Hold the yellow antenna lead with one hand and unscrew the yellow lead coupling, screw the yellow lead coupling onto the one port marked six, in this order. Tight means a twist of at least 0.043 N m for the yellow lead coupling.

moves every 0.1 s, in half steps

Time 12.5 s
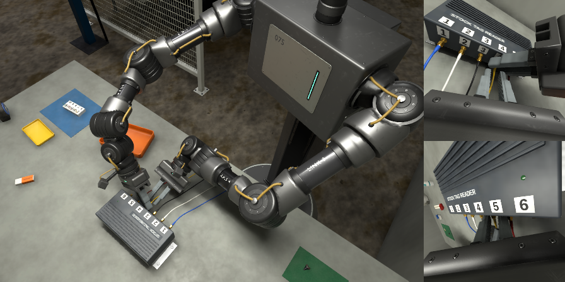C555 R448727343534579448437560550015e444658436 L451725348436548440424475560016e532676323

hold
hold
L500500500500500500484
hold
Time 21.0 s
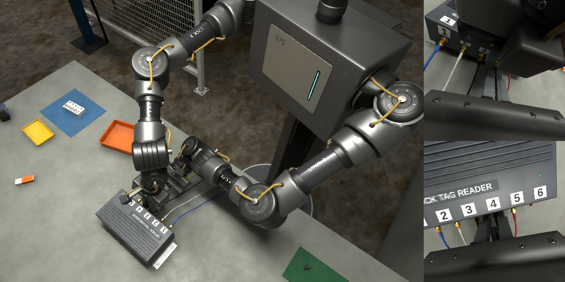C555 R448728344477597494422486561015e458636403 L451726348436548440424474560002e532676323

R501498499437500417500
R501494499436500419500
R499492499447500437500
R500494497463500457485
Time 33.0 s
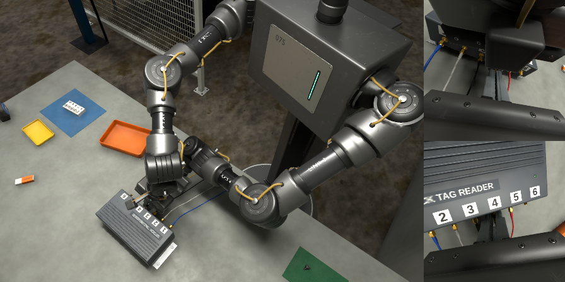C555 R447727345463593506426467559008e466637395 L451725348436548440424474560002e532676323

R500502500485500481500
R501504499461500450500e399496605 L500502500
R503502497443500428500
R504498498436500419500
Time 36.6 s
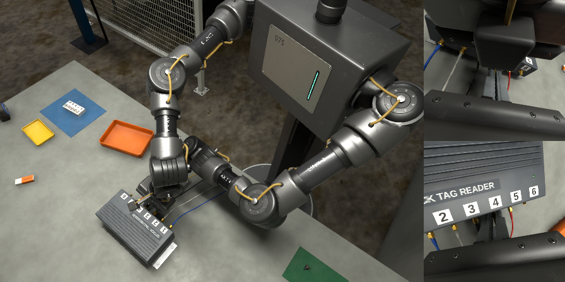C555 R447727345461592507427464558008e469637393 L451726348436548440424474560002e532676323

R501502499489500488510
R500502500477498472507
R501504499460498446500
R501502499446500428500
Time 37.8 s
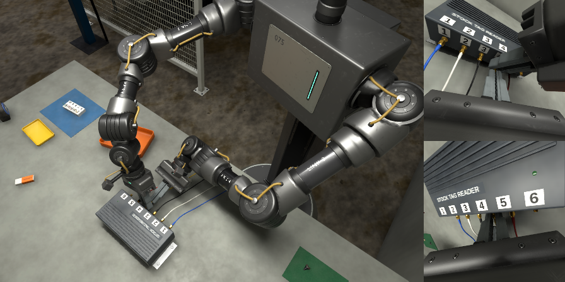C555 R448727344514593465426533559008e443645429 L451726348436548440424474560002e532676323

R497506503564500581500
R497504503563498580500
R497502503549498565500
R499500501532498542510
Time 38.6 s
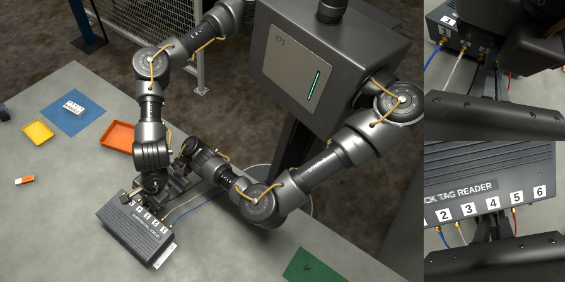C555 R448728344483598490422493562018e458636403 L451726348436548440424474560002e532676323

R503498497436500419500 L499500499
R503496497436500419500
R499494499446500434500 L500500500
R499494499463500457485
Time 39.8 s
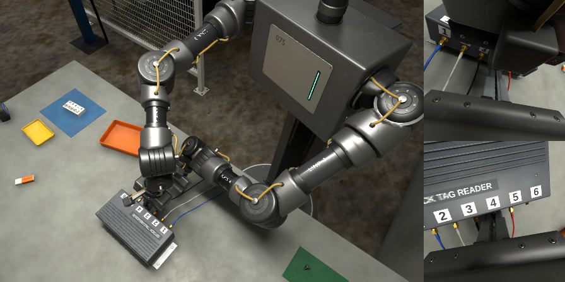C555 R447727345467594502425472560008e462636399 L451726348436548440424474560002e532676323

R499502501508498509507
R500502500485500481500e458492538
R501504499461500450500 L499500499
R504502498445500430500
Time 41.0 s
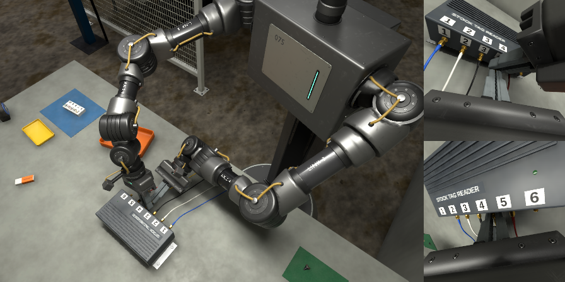C555 R448727344514593465426533559008e443645429 L451725348436548440424474560002e532676323

R497506503563500580500
R497504503563498580500
R497502503551498564500
R499500501534498546500
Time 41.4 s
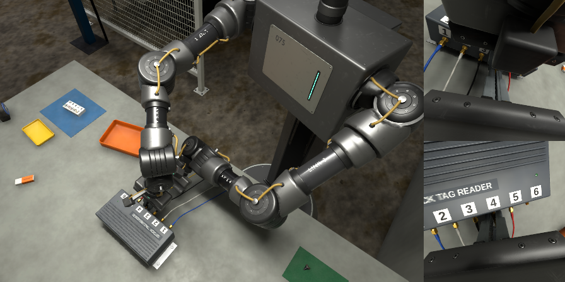C555 R447727345467594503425472560008e462636399 L451726348436548440424474560002e532676323

R499500501517500523500
hold
R500500500
hold
hold
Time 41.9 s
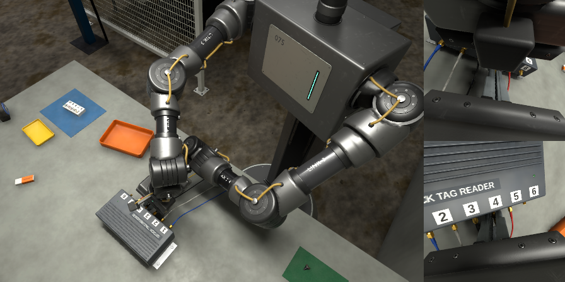C555 R447727345461592507427464558008e469637393 L451726348436548440424474560002e532676323

R501502499489498488510
R501502499477498472507
R503504497459500447500e392496613
R501502499446500428500
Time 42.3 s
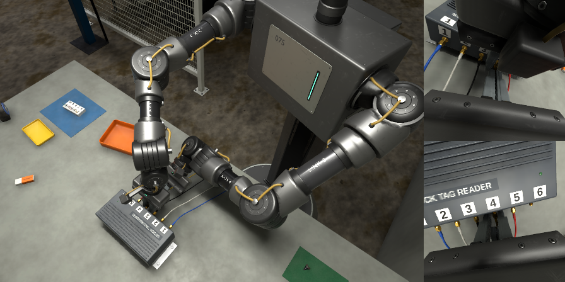C555 R448728344477597494422486561015e457636404 L451726348436548440424474560002e532676323

R501498499438500419500
R501496499436500419500
R500494497446500434500
R500494497463500457485
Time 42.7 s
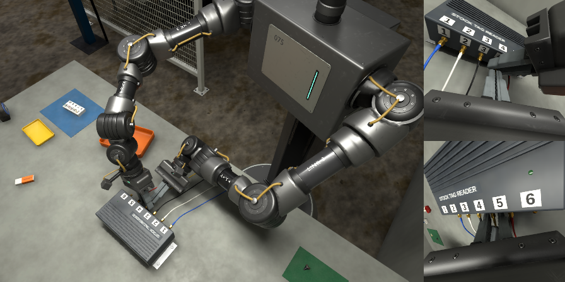C555 R448727344529584454433552553015e442647432 L451726348436548440424474560002e532676323

R500496497489500488500
R501502499514500518500
R501504499537500549500
R499506501555500570500
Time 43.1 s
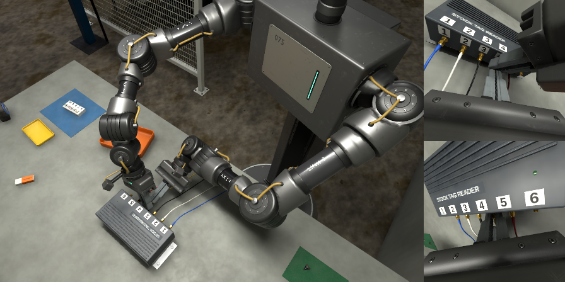C555 R448727344514593465426533558008e443645429 L451725348436548440424474560002e532676323

R497506503563500580500
R497504503563500580500
R497502503549498565500
R499502501532498542510
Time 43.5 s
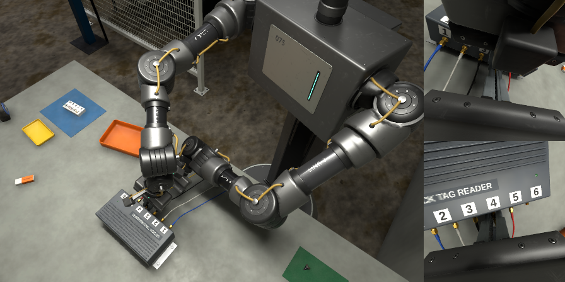C555 R447727345466594502425472559008e462636399 L451726348436548440424474560002e532676323

R499502501508500509507
R500502500485500481500
R500504500461500450500
R503502497445498430500
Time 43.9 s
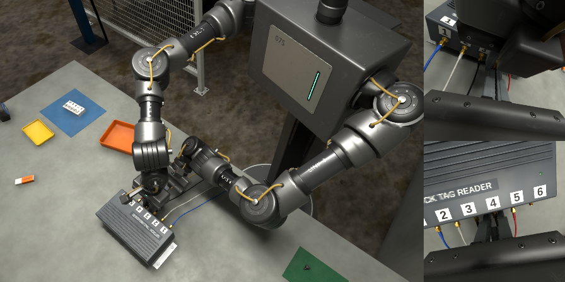C555 R448728344483598490422493562015e458637404 L451725348436548440424474560002e532676323

R503498497437500417500
R503494497436500419500e426564656
R499494499446500434500
R499496499463500457485
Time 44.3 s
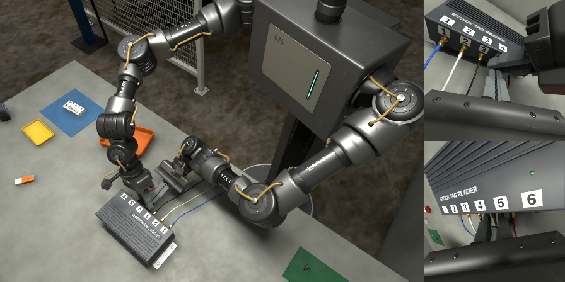C555 R448727344528584454433552553015e442647432 L451726348436548440424474560002e532676323

R500498500489500488500
R501500499514500518500
R501504501538500547500
R500506503554500569500
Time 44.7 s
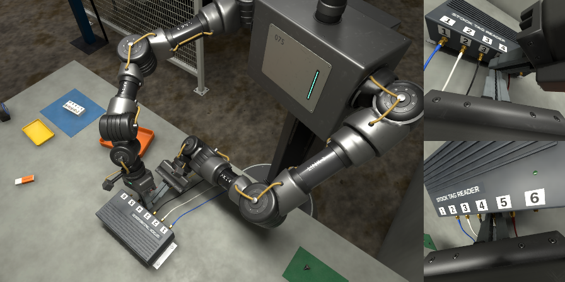C555 R448727344514593465426533559008e443645429 L451726348436548440424474560002e532676323

R499506504563500580500
R496504504563498580500
R497502503551498564500
R499500501534498543510
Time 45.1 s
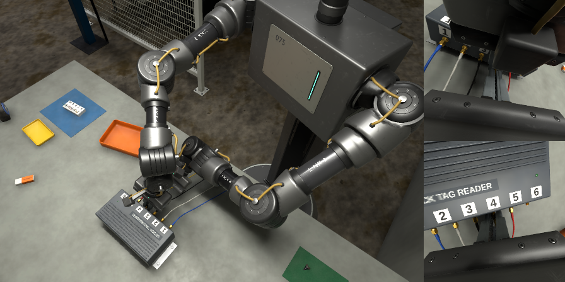C555 R447727345467594502425472559008e462636399 L451726348436548440424474560002e532676323

R500502500506500511507
R501502501485500481500
R501504501461500450500
R503502497446498428500
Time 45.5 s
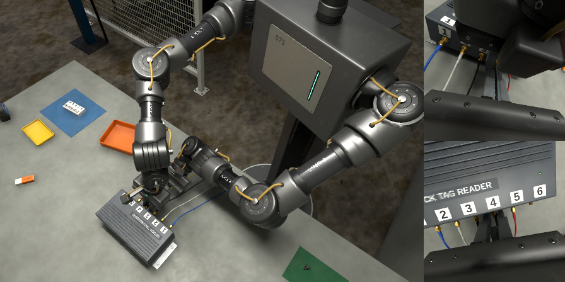C555 R448728344483598490422493562015e458637403 L451725348436548440424474560002e532676323

R503500497437500417500 L499502499
R503494497436500419500
R499494499448500435500 L500500500
R497494500462500456485
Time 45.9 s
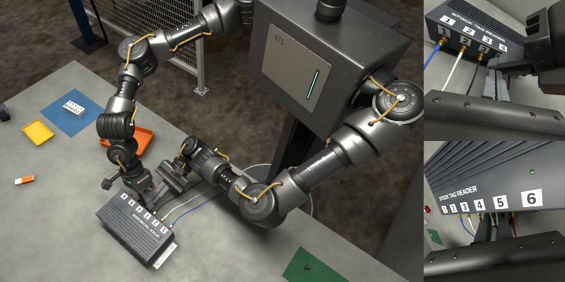C555 R448727344528584454433552553015e443648432 L451726348436548440424474560002e532676323

R499498499488500487500
R500502500514500518500
R500504500538500550500e517440427
R499506501554500569500
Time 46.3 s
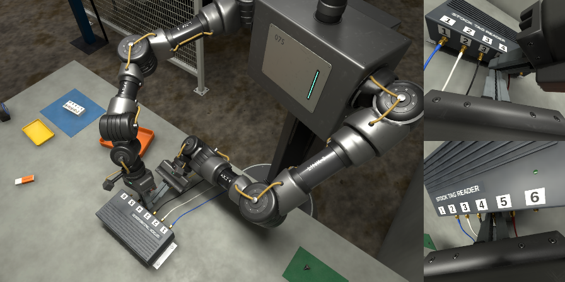C555 R448727344519590461428540557008e443645429 L451726348436548440424474560002e532676323

R497506503563500580500
R496504502563500580500
R496502502549500565500
R497500500532498545500
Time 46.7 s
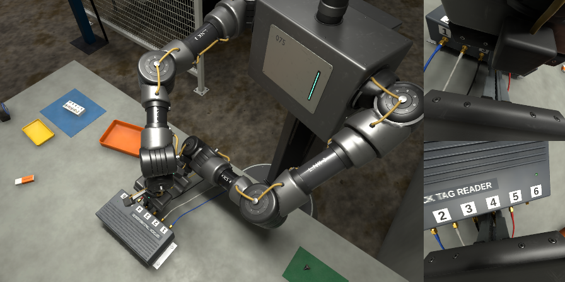C555 R447727345470595500424476560008e462636399 L451726348436548440424474560002e532676323

R497500500517498523500
hold
R501500499 L500500497
hold
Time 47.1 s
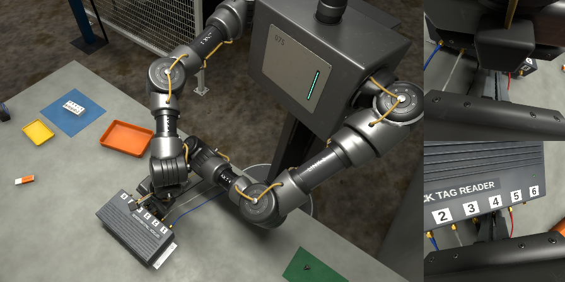C555 R447727345461592507427464558008e469637393 L451726348436548440424474560002e532676323

hold
hold
hold
L499502499
hold
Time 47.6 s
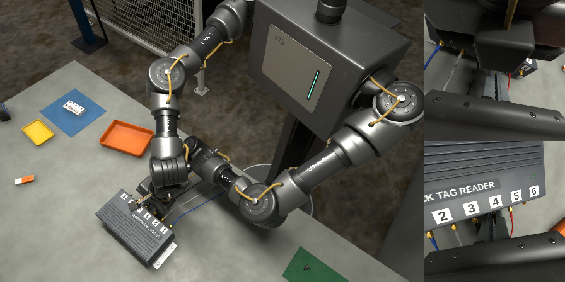C555 R447727345460592507427464558008e469637393 L451726348436548440424474560002e532676323

L500500500
hold
hold
hold
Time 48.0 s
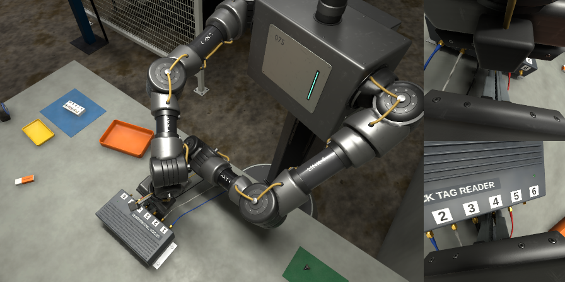C555 R447727345460592507427464558008e469637393 L451726348436548440424474560002e532676323

R501502499489500488510
R501502499476500470507
R503504497460500446500
R503502497446500428500
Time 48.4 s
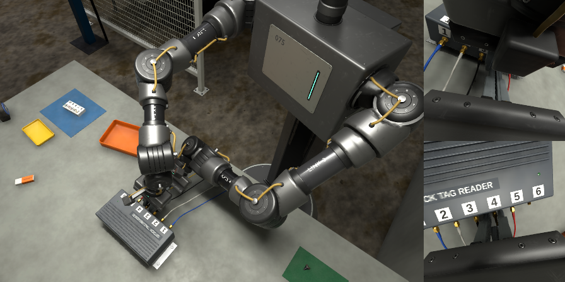C555 R448728344478597494422486561015e457637404 L451726348436548440424474560002e532676323

R501498499438500419500
R501496499436500419500
R499494499446500434500
R499496499462500456485
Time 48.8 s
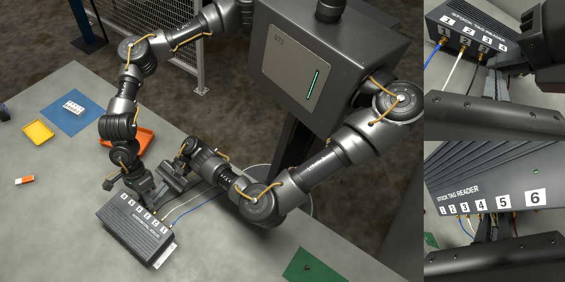C555 R448727344526586456431548554015e443648432 L451726348436548440424474560002e532676323

R500496497489500488500 L500500497503500500500
R500502500514500518500
R501504501538500547500
R500504503554500569500e542428380
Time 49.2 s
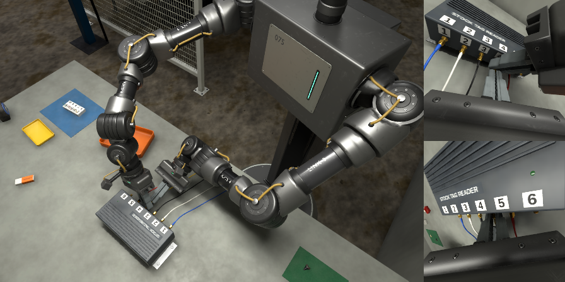C555 R448727344520590460428541557008e443646429 L451726348436549440424474560002e532676323

R499504504563500580500
R497504503563500580500
R497500503549500565500
R499500501532498542510
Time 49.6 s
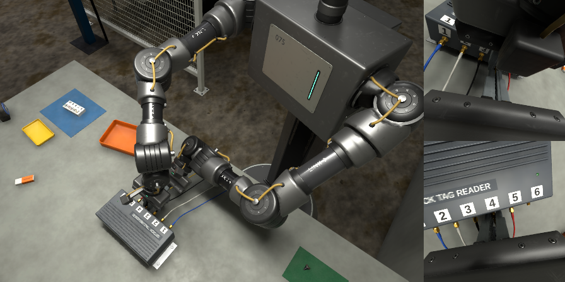C555 R447727345470595500424476561008e462636399 L451726348436549441424473560002e532676323

R500500500508498509507
R501502501485498481500
R500504500461500450500
R501502499445500430500 L499502499
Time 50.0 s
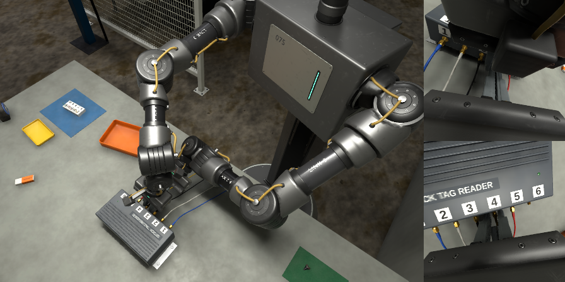C555 R448728344477597494422485561015e458637403 L451725348436549441424473560002e532676323

R503498497437500417500
R503494497436500419500
R499494499448500435500 L500500500
R499496499463500457485
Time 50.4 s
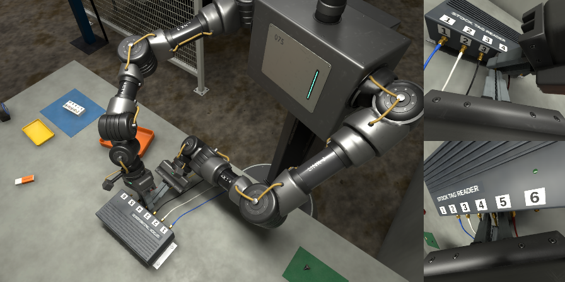C555 R448727344525586456431548555015e443648432 L451726348436549440424474560002e532676323

R500498497488500487500
R501502499512500516500
R500504500538500547500
R500506503555500570500
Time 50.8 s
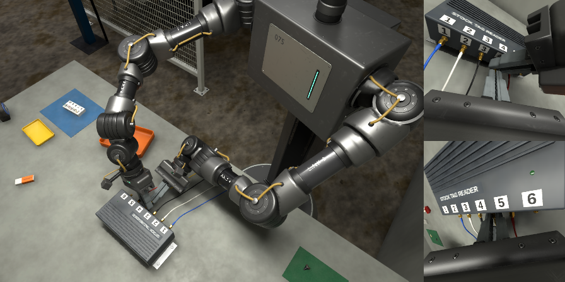C555 R448727344520590460428541557008e443646429 L451726349436549440424474560002e532676323

R497506503563500580500e578430342
R497504503563498580500 L500500497500500500500
R497502503549498565500
R499502501532500545510
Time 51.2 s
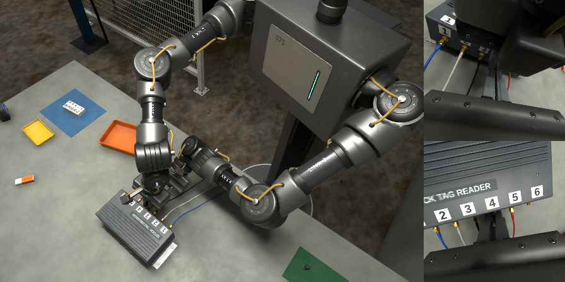C555 R447727345475597496423482561008e462636399 L451726348436549440424474560002e532676323

R500502500508500509507
R501502499484500478500
R500502500461500450500
R503502500445498430500 L499502499
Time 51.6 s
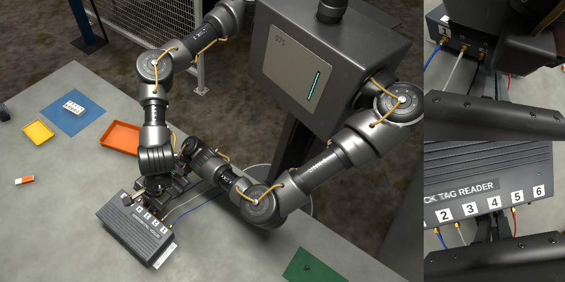C555 R448727344472596498423479561015e458636403 L451725348436549441424474560002e532676323

R503500500436500419500
R501496499436500419500
R499494499448500435500 L499500499
R499494499463500457485
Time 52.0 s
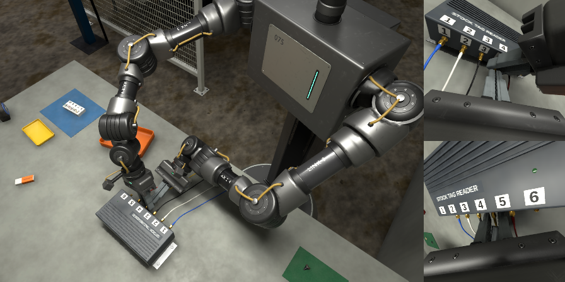C555 R448727344525586456431548555015e442647432 L451726348436549440424474560002e532676323

R500498497488500487500
R501502499512500516500
R500504500538500547500
R499506501555500570500
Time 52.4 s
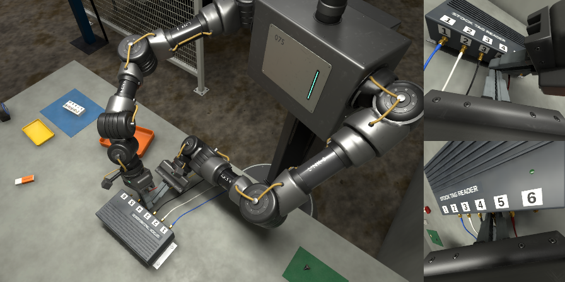C555 R448727344520590460429541557008e443646430 L451726348436549440424474560002e532676323

R497506503563500580500
R497504503563498580500
R497502500551498564500
R497502500535498545500
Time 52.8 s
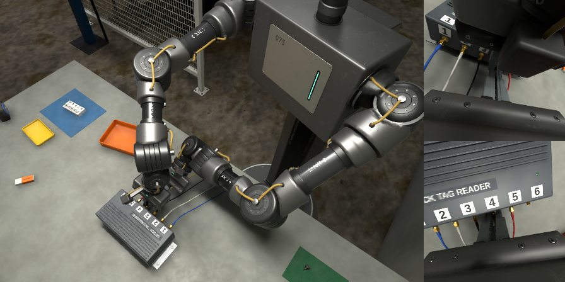C555 R447727345470595500424476560008e462637399 L451726348436549440424474560002e532676323

R499502499517500523500
hold
R501502499
hold
